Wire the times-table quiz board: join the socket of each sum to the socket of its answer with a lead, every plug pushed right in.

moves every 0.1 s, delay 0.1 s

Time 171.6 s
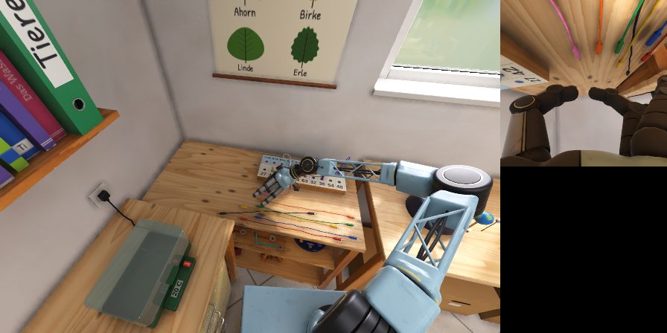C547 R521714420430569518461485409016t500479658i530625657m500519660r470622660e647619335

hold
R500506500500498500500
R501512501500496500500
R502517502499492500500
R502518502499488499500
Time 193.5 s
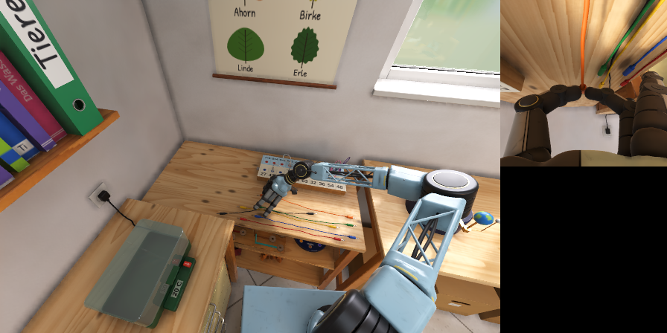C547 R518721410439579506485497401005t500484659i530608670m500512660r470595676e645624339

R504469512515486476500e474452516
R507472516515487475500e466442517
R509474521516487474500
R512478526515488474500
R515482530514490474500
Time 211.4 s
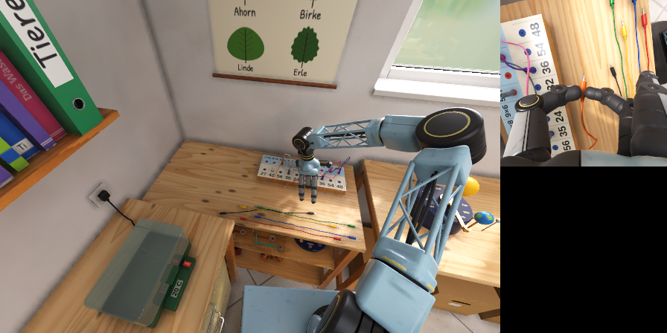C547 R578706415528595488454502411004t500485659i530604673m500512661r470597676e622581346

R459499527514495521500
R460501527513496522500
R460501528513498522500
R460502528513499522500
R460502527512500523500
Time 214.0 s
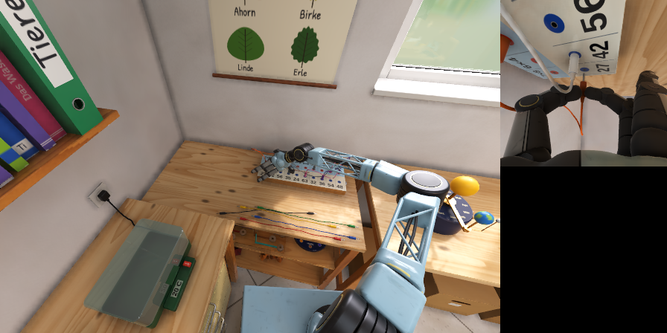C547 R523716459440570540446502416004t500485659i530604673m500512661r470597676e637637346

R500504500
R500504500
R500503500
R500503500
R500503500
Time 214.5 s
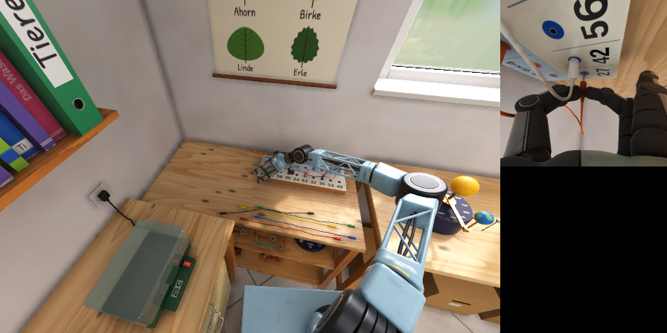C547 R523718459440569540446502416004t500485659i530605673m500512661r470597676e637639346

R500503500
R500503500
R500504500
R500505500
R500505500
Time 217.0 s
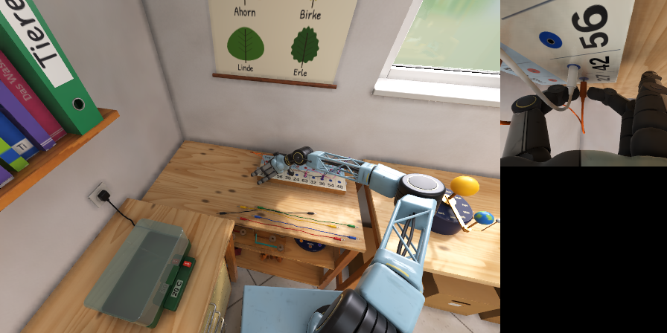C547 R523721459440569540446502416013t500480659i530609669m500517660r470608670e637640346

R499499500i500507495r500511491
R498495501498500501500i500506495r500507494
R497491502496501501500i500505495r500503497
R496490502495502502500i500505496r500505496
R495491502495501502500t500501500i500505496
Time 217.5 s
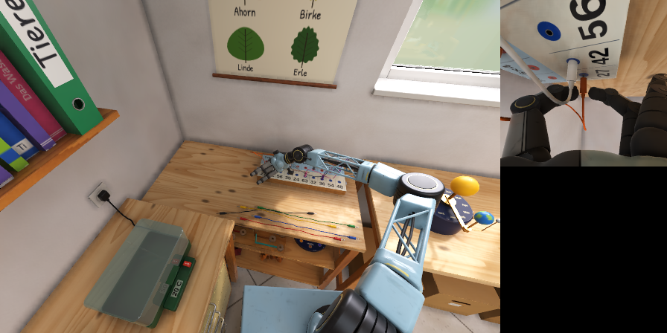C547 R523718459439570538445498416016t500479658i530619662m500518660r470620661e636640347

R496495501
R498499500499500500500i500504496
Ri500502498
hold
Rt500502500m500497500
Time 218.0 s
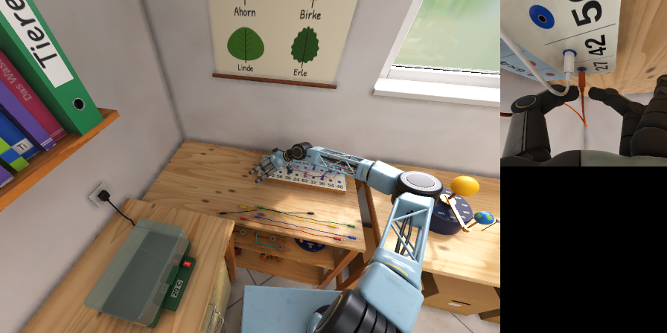C547 R521717460439570536444494417015t500480658i530624657m500518660r470625657e635639348

Rt500505500m500494500
hold
Rt500504500m500494500
Rt500499500m500494500
Rt500500499m500498499
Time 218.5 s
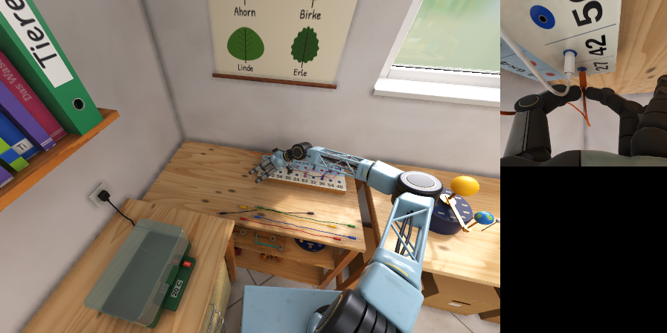C547 R521717460439570536444495417005t500484658i530625657m500512661r470625657e635639348

Rt500507496i500496503m500489493r500497502
Rt500513493i500493506m500482488r500494505
Rt500516491i500492506m500477484r500493506
R500503500i500492506r500492506
R499506501t500516490i500492506m500476483r500492506
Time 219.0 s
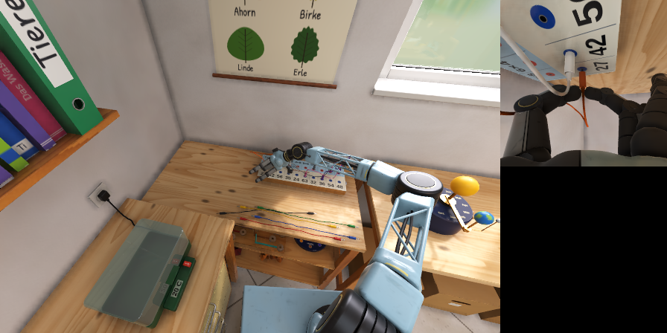C547 R521717460439570536444495417004t500484659i530617663m500511661r470618662e635639348

R498509501i500492505r500492506
R498511501i500492505r500492505
R498512500i500492505m500477485r500492505
R500512498i500492505m500479487r500492505
R500513498t500514493i500492505r500492505
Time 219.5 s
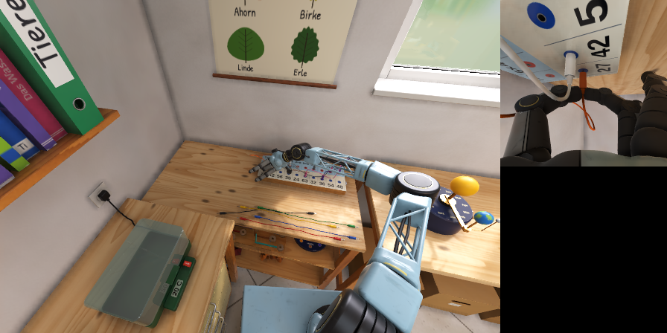C547 R521718461439570537445495417000t500486656i530605671m500508658r470606671e634640349

R499514499i500492504r500493503
hold
R500509498r500497501
Ri500498501r500497501
hold
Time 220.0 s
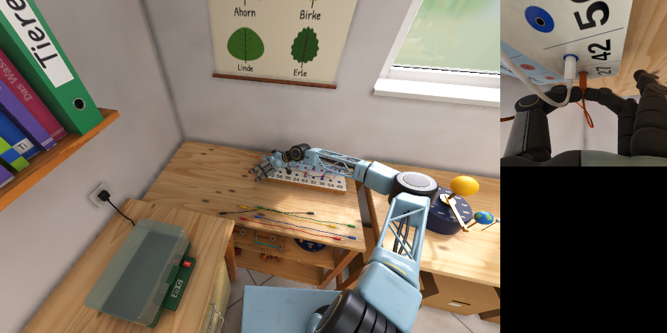C547 R520720461439570537444496417000t500487656i530596676m500508658r470597675e634641350

hold
hold
R500504499t500511495i500503498m500483490r500503499
R500500500t500503498i500515492m500494496r500516492
R500499500t500495501i500524485m500507501r500521488
R501498500t500492502i500520487m500510502r500523485
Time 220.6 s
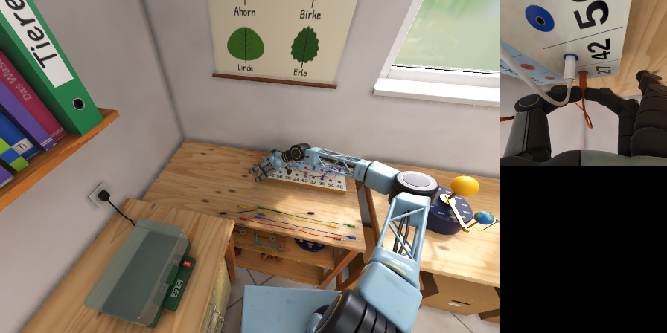C547 R520719461439571536445495417000t500486656i530604672m500509658r470605671e634640349

R507494496t500492502i500515489m500511502r500515489
R514489492501500500500t500495501i500509493m500506501r500509492
R521481490505500497500t500498500
R523476491509500494500r500502498
R519476494512500492500r500505496
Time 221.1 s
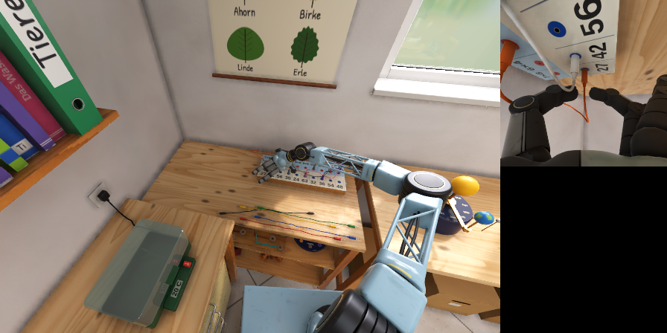C547 R525715458440570538444498417018t500478658i530624657m500519660r470621660e638636345

R513480497513500491500e504455493
R509483499513500491500t500501500r500502498
R509478499513500491500
R511465498514500491500e506470487
R516460493512499491500
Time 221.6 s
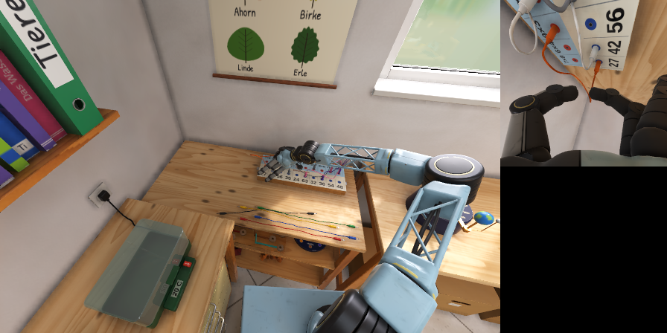C547 R534702457452568556447528420018t500479658i530625657m500519660r470624657e641614341

R525468482506499493500
R531481471499498493500e515465470
R535492464494495491500e509458471
R536497462492493487500e502454474
R536499463490493484500e498457478
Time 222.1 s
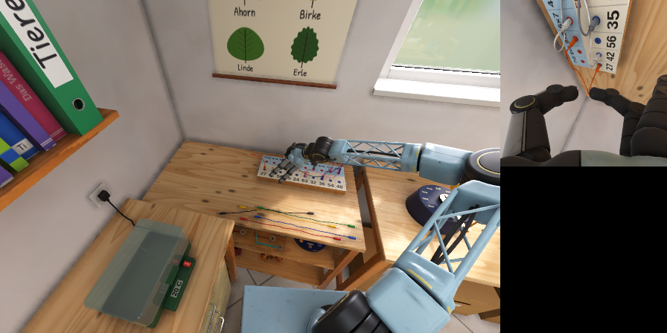C547 R548690444460572556456539419017t500479658i530625657m500519660r470624657e647597327

R534499464488493482500e495464483
R532499465487494481500e491467489
R532499466486495480500
R531499466486496479500
R530500467485498479500
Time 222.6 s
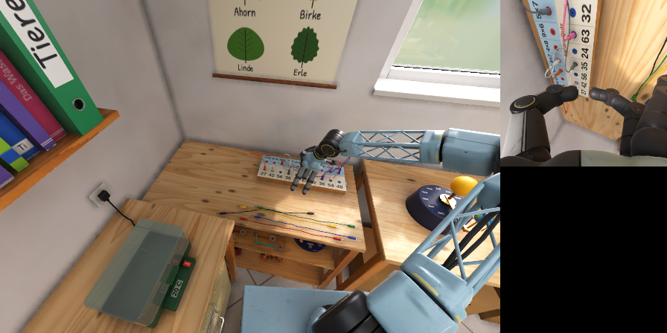C547 R567690425482591537477533408017t500479658i530625657m500519660r470624657e645577318

R530500467486500478500
R531500467487501478500
R531501465488502478500
R532503464488503479500e474479508
R532505464489504479500e476484510
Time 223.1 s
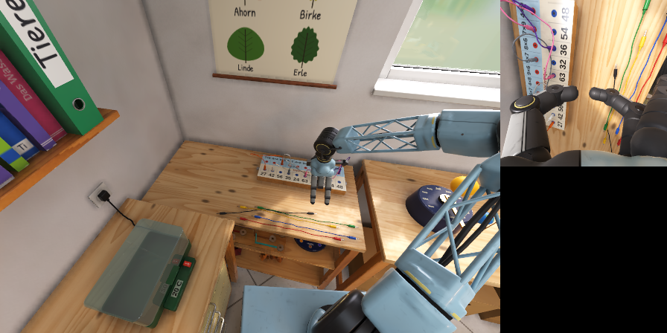C547 R584690407518597517486519403017t500479658i530625657m500519660r470624657e632560319

R533508464490505480500e478489512
R533511464491506481500e481494514
R534515463490506482500e485501517
R534520464488506483500e490510521
R531527467487506485500e494521528
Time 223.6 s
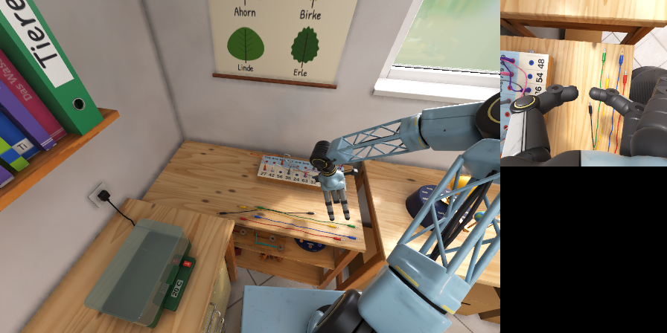C547 R602696387549587498482508402017t500479658i530625657m500519660r470624657e623555323

R526536472486506487500e497533535
R521542478485505489500e496542540
R512545487486503491500e495548541
R504542494489501493500e494546537
R500534497492500495500e493537529
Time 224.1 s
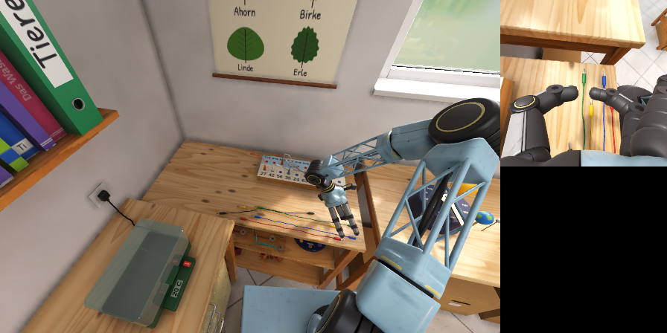C547 R613712376563575477475491404017t500479658i530625657m500519660r470624657e622571339

R500522499495500497500e495525518
R499510500
hold
hold
R500500500
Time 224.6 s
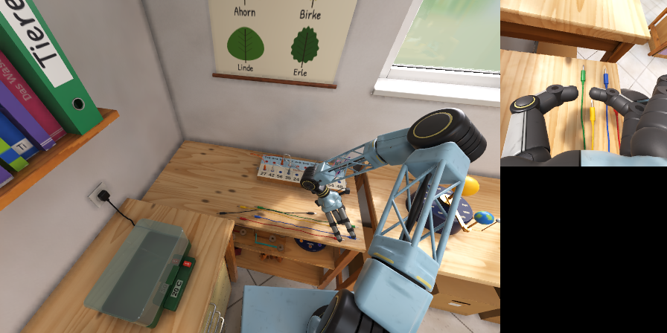C547 R613722375566569471474484405017t500479658i530625657m500519660r470624657e620583348

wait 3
R505504498
R510509495
R516514492
R519518490500499501500
R519520490
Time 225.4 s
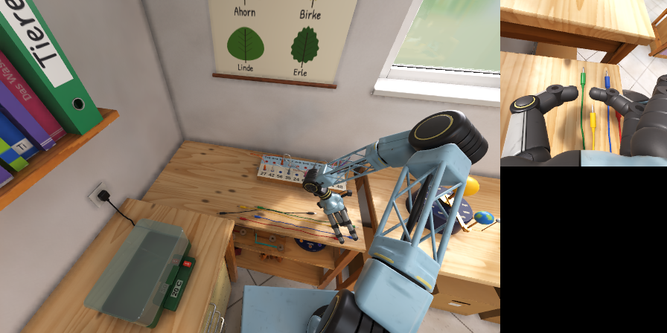C547 R617726374566569471474484405017t500479658i530625657m500519660r470624657e622584347

R516520492
R511516496
R506511497
R502506499
hold
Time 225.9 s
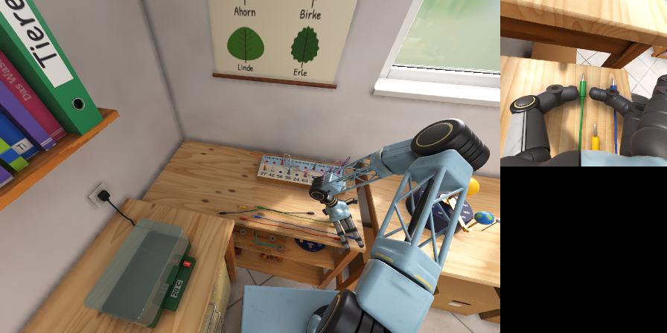C547 R624735370566570471475484404017t500479658i530625657m500519660r470624657e626590347

Rt500499501
R500501499
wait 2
R500500500t500500501m500498500
R500499500t500504501m500495500
Re503502499
Rt500504500m500495500
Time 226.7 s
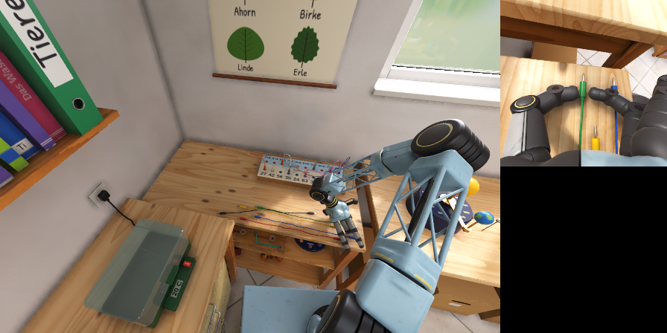C547 R624735370566570472475485404014t500480658i530625657m500518660r470624657e626589347

Rt500504500m500495500
R500500500t500504500m500495500
Rt500504500m500495500
Rt500501498i500499500m500495497r500499501
Rt500507495i500496503m500486491r500495505
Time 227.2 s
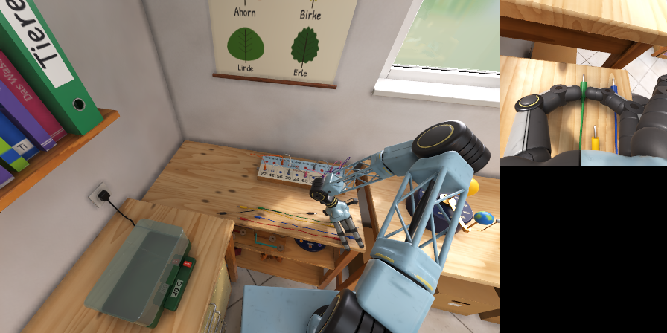C547 R624735370566570472475484404005t500485659i530625657m500513661r470624657e627590346

Rt500512491i500493506m500479485r500493506
Rt500514491i500492506m500477485r500492506
Rt500515491i500492506m500476484r500491507
Ri500492506r500494504
Ri500492505
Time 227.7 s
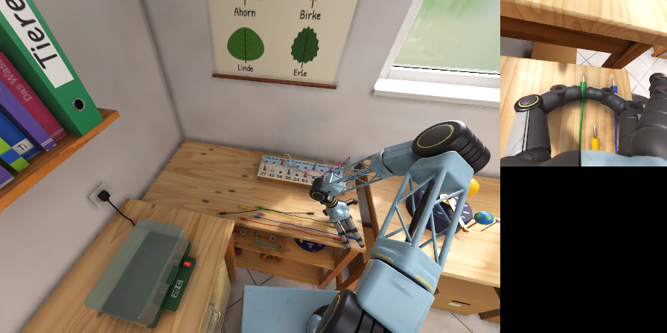C547 R624735370566570472475484404005t500484658i530615664m500512661r470613667e627590346

R500499500t500515490i500492505r500497502
R500491501i500492505r500497502
R500481502502500500500i500492505
R497469506505499502500i500492504
R494461513509499505500i500493503
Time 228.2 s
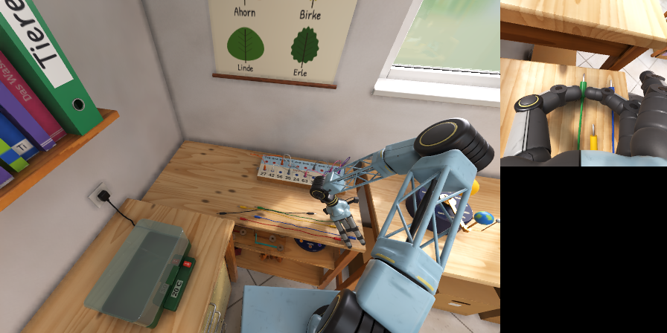C547 R624731370565570472476484404005t500484659i530603672m500512661r470605672e626587345

R489462525513500510500i500494502e507461468
R484469534515502514500e512470467
R482478540515503517500e516481469
R482485542516504519500e520491471
R483492542515505522500
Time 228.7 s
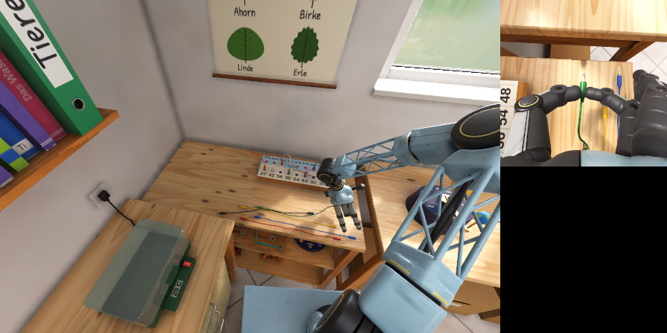C547 R617714384551585489475502403004t500484659i530594676m500512661r470604673e630570330

R484495541515505524500
R484498540515505525500
R484499538515506525500e537527473
R484500538514507527500
R485501537513507528500
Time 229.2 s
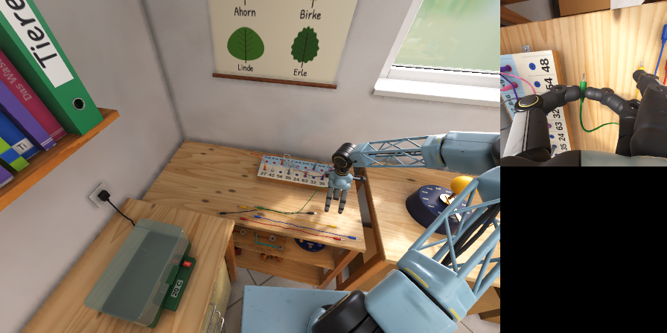C547 R608712406514599509462514408004t500484659i530594676m500512661r470604673e644575318

R486502537513507528500
R485503536513507528500e532553480
R485503537513507528500e524549486
R484503538512507527500e519550491
R485504536511507524500
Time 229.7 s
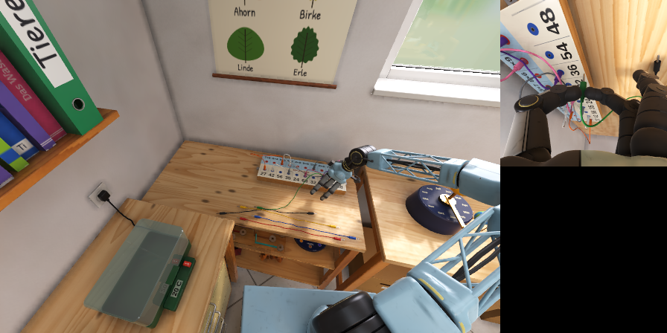C547 R599712426470590531444510417004t500484659i530594676m500512661r470604673e659598308

R488506533509506520500
R492509525506505515500
R495510519504504510500
R497508511503502506500i500500501m500477485
Rt500513492i500499501m500479487r500503498
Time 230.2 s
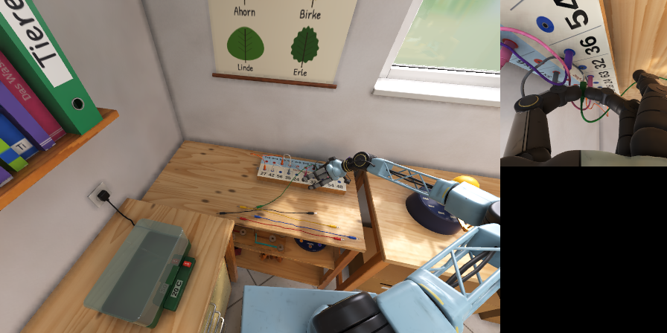C547 R593714441449573546435501424004t500484659i530594676m500512661r470604673e665624307

Rt500510494i500497502m500484491r500502499
Rt500508495m500487493
Ri500499500r500503498
Ri500501499
hold
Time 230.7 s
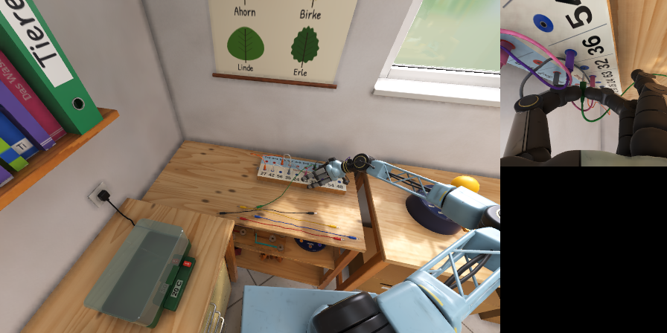C547 R593715442447571547434501425004t500484659i530592677m500512661r470606672e665627306

hold
R499500499
R498501498
R499503499
R500505500
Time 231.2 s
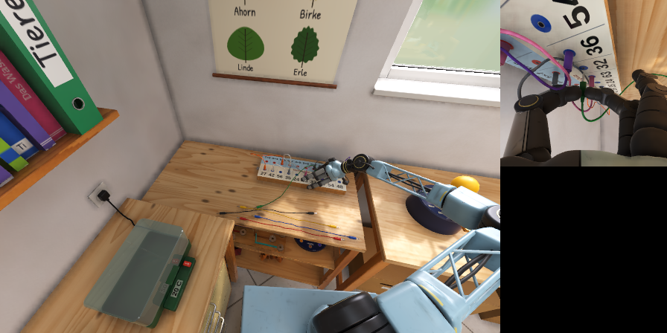C547 R593715442447571547434501425004t500484659i530593676m500512661r470607671e666627306

R500506500
R500505500
R502503503
R504501506
R505500507
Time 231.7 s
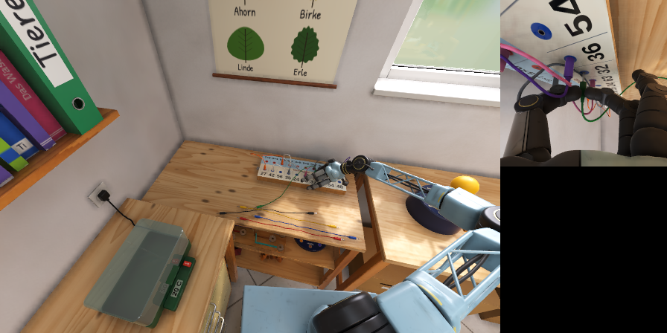C547 R593717443447571547434501425004t500484659i530593676m500512661r470607671e665629307

R505500507
R506500508
R505500507
R502499502
R498499497
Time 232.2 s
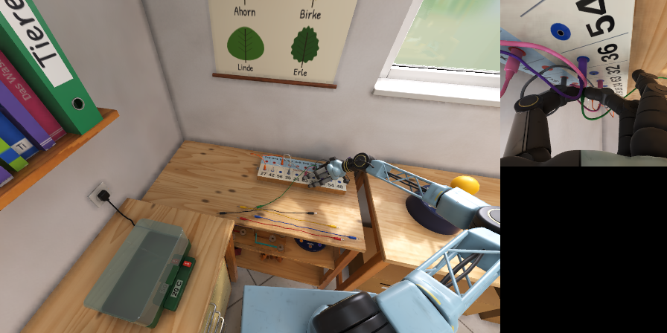C547 R596718446447571547434501425004t500484659i530593676m500512661r470607671e665631308

R495499493
R494500492
R494500492
R495500494
R497500496
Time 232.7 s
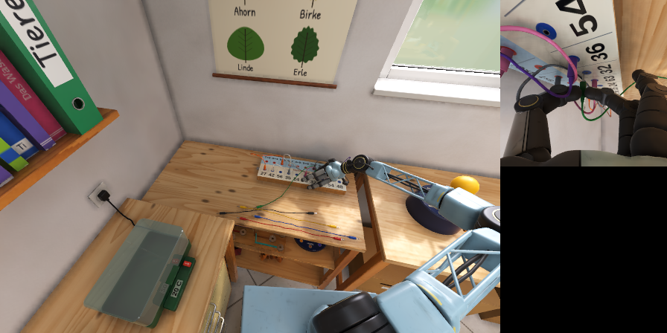C547 R594717443447571547434501425004t500484659i530593676m500512661r470607671e665629307

hold
hold
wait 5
R500499499501501501500
R500499499501501503500
R500499499502501503500
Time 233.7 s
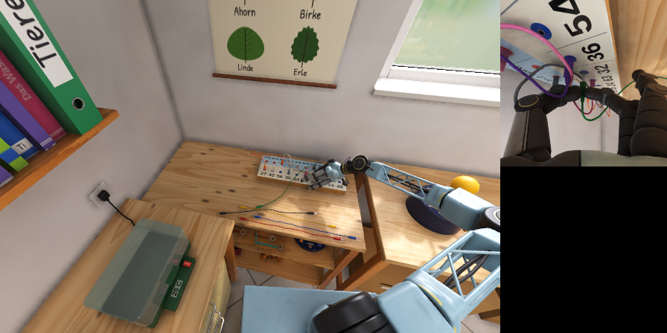C547 R593717442447570548434501425004t500484659i530593676m500512661r470607671e666629306

hold
R500501500501500501500
hold
R500503500
R500502500
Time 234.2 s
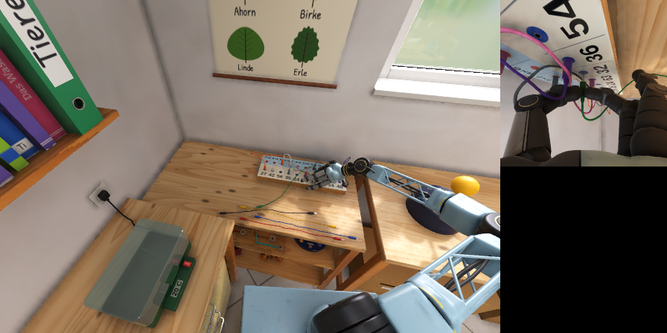C547 R593718442445568549433500425004t500484659i530593676m500512661r470607671e667633304

R499503500
R500503500
R500504500
R500504500
R500504500t500509495i500501500m500486492r500499500
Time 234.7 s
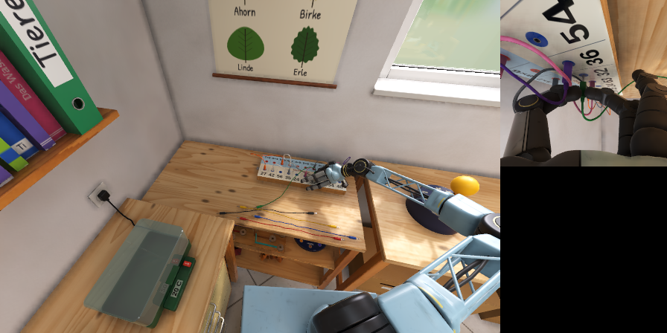C547 R593719442445568549433500425005t500484659i530593676m500512661r470607671e667634304

R499505500t500510494m500484490
R499505500t500512493m500482489r500498501
R499505500t500513492m500479487r500495503
Rt500514491m500477485
R500501499t500516490m500475483
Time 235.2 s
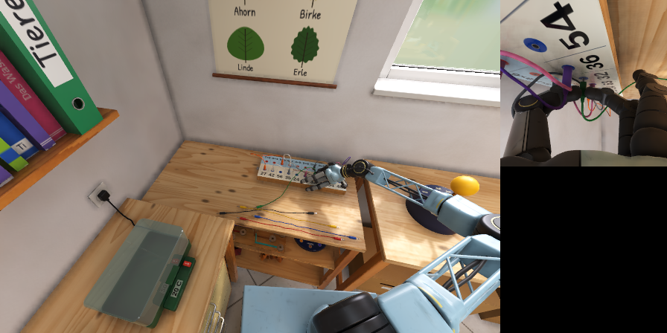C547 R593721442445568549433500425004t500484659i530595676m500512661r470604672e666635305

hold
hold
hold
Ri500501500m500476484r500500499
Rt500510493i500509495m500483489r500507496
Rt500502497i500517491m500496495r500515491
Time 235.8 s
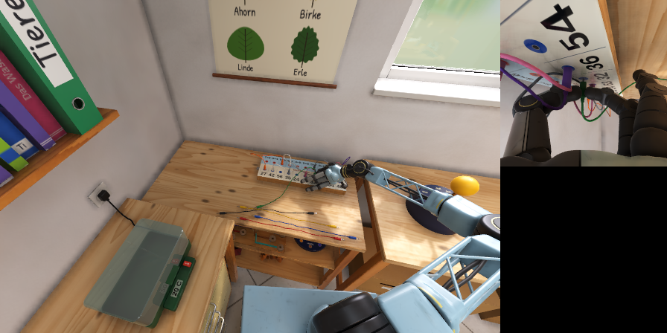C547 R593721442445567549433500425004t500485659i530595676m500512661r470600674e666635304

Rt500496500i500521487m500505499r500516489
Rt500495500i500519487m500506499r500511492
Rt500495500i500514489m500507500
Rt500496500m500503501r500506495
Rr500505496
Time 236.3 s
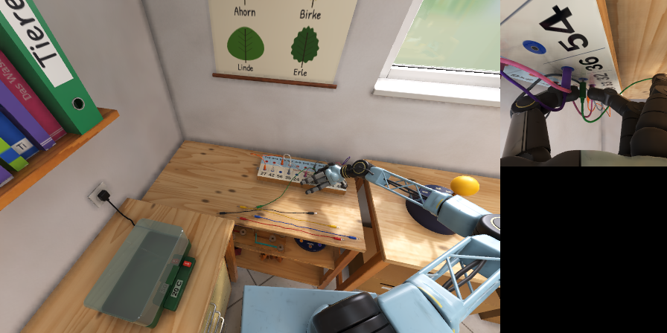C547 R593721442445568549433500425014t500481658i530621660m500517660r470617664e666635304

R500499500499500500500r500505496
R498495501498500500500r500505496
R497490503496500500500r500504496
R496489503495500500500t500501500
R495491503495500500500r500503497
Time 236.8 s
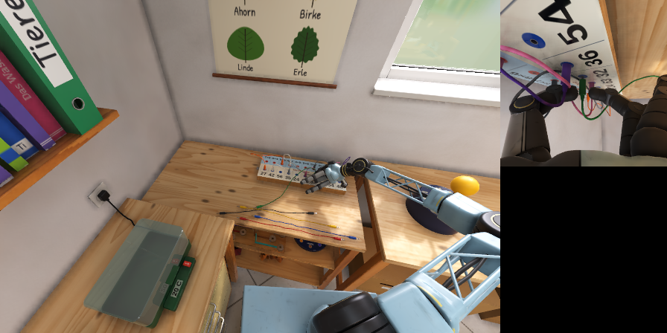C547 R592719442445569547433498425017t500479658i530624657m500518661r470623659e666633306

Rr500505496
R499498501
Rr500502498
hold
Rt500501500m500498499
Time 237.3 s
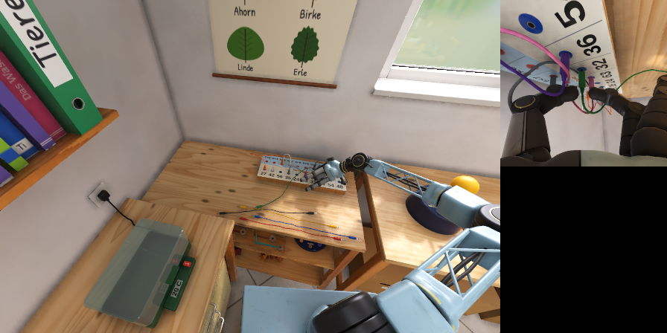C547 R591717443445571544433495426016t500480658i530624657m500518661r470625657e664629309

Rt500505500m500494499
Rm500495500
Rt500504500m500495500
Rt500504500m500495500
Rt500498500m500495500
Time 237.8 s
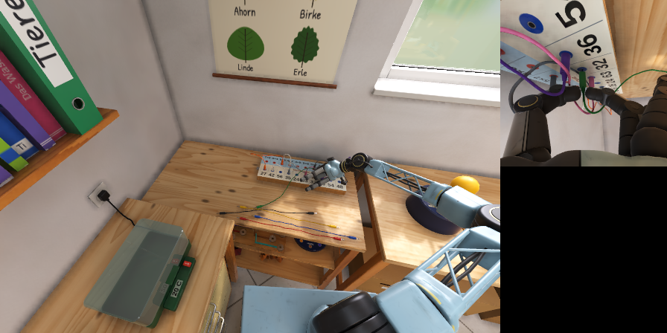C547 R591717443445571544433495426006t500484658i530624657m500512660r470624657e665630309

Rt500502499m500496498
Rt500508495i500496504m500487492r500495504
Rt500514492i500493506m500480486r500493506
Rt500516491i500493506m500477484r500492506
R499501500i500492506r500492506
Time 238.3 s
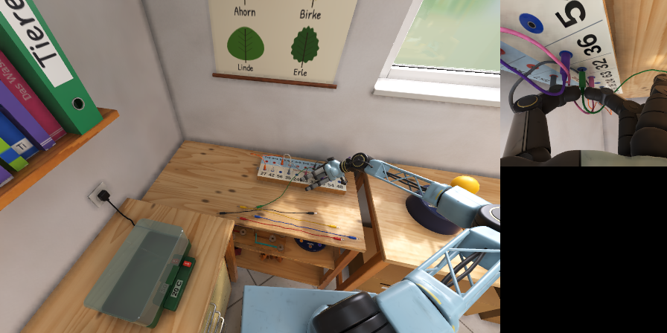C547 R591717443445571544433495426005t500483658i530620661m500511661r470619661e665629309

R499503500i500492506r500492506
R498506500i500492506m500476484r500492505
R498509501i500492505r500492505
R498511501i500493504r500492505
R498511500i500495503r500492505
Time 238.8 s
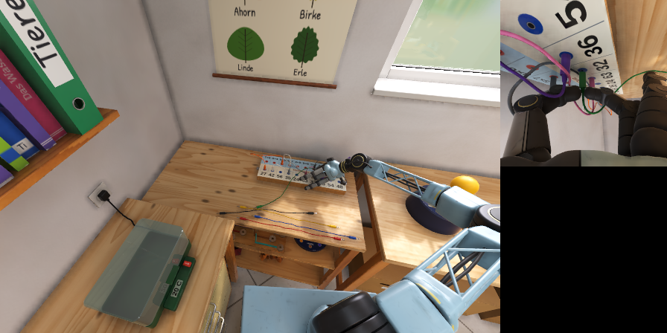C547 R591718444445571545433495426000t500485657i530607670m500508659r470607670e664630309

R500511499t500514492i500494503r500492505
R499512499
R499513499t500514493i500495502m500479487r500496502
Ri500495502r500499500
Ri500495502
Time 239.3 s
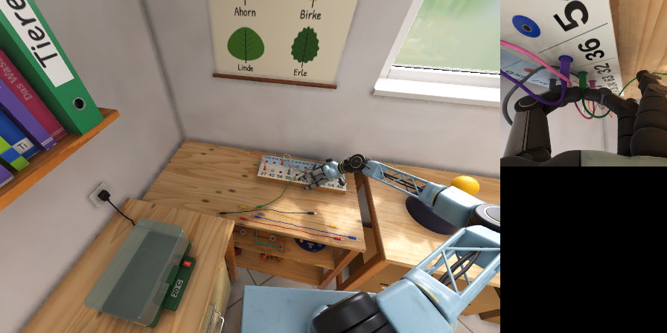C547 R591719444445571545433496426000t500486656i530599674m500508658r470597676e664631310

Rr500499500
Rr500497501
Rm500480488r500498501
R499504499t500509496i500507497m500487492r500506497
R499500500t500499500i500520489m500500499r500519489
R499499500t500493502m500510502r500521487
R501498499t500492502i500517488m500511502r500519487
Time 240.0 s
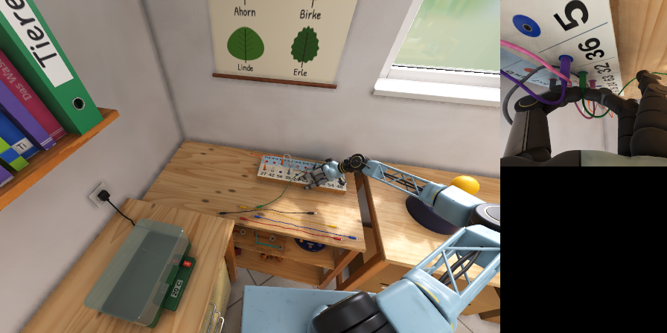C547 R590719444445571544433495426000t500486656i530604672m500509658r470603672e664631310

R506494494t500493502i500513490m500510502r500513490
R513488490501500500500t500497501m500504501
R520479487505498496500t500499500
R523472488510496491500
R522466491515494485500i500501499r500501499
